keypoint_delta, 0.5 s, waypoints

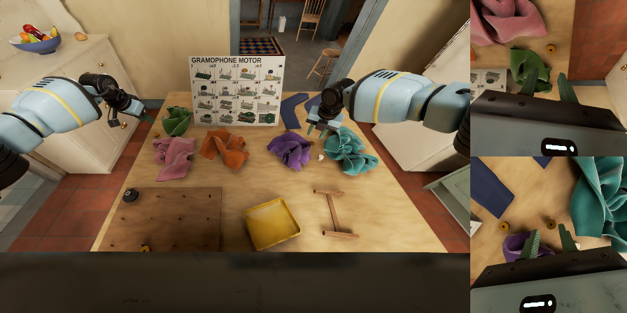R 340 464 484, 11 98 17, 87 -1 -50, 39. L -377 431 535, 14 91 38, -94 0 34, 38. Base. Head 0 52. Camera 531, 0 79 62, 100 0 0

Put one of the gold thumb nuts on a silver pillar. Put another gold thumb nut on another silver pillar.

R506551501 L504581506 B500500500
